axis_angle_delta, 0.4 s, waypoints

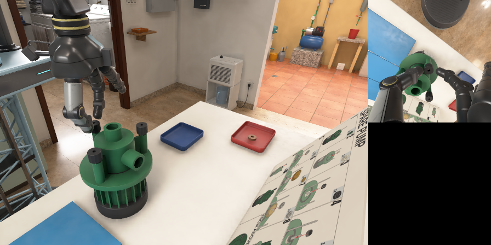R 556 -63 215, -2 4 -100, -28 96 5, 30, tips 0 -28 176, 30 124 157, 0 25 178, -30 124 157. Base. Camera 896 -412 467, -29 81 -51, 94 35 3

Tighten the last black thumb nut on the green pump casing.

position: 0.1 0.0 -0.5; rotation: 0.00 0.00 1.00 36.4; gripper: 3.0; thumb: 0.0 0.0 0.0; index: 0.0 -0.1 0.1; middle: 0.0 0.0 0.0; ring: 0.0 0.0 0.0
base: 0.0 0.0 0.0
